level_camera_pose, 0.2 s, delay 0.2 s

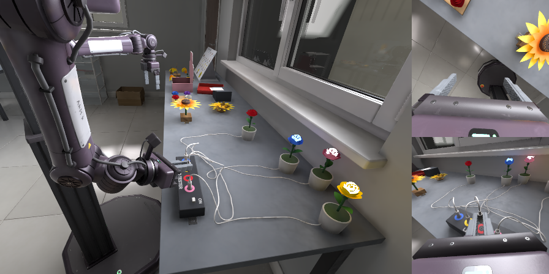R -41 366 452, 67 37 64, 69 0 -72, 10. L -279 289 1039, 0 100 0, 65 0 -76, 110. Base. Camera 456, 2 50 86, 100 -5 0
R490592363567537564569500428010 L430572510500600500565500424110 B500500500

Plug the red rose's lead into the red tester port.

R489593363567537564569500428000
